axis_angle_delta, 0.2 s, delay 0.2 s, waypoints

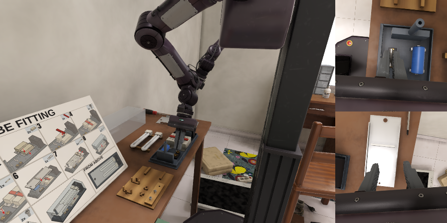R 335 -286 153, 41 11 -90, 26 -97 0, 44. L 250 92 53, 0 49 -87, 100 0 0, 5. Base. Camera 23 727 454, 37 -86 -35, -91 -40 2

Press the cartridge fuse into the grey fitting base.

right position: 0.0 0.1 0.1; rotation: -0.11 -0.18 -0.98 0.5
left position: 0.2 -0.1 -0.6; rotation: -0.97 -0.06 -0.22 1.0; gripper: 0.5
base: 0.0 0.0 0.0
